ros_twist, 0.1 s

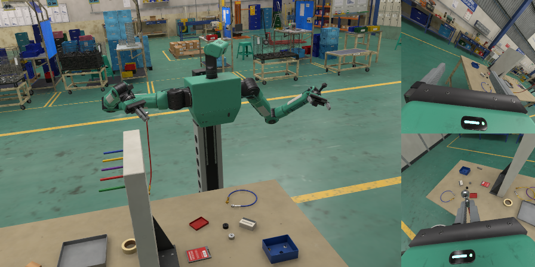R 453 -480 1267, 68 45 -59, 55 -84 0, 9. L 354 593 1139, 91 -40 -7, -35 -86 38, 110. Base. Camera 1995 -618 1813, -89 24 -39, 29 96 -7

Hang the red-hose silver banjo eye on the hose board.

right_twist: {linear: {x: -0.004, y: -0.008, z: -0.001}, angular: {x: 0.00, y: 0.00, z: 0.00}}
right_gripper: {position: 0.000}
left_twist: {linear: {x: -0.004, y: -0.007, z: 0.005}, angular: {x: 0.00, y: 0.00, z: 0.00}}
left_gripper: {position: 0.110}
cmd_vel: {linear: {x: -0.070, y: -0.186}, angular: {z: 0.25}}
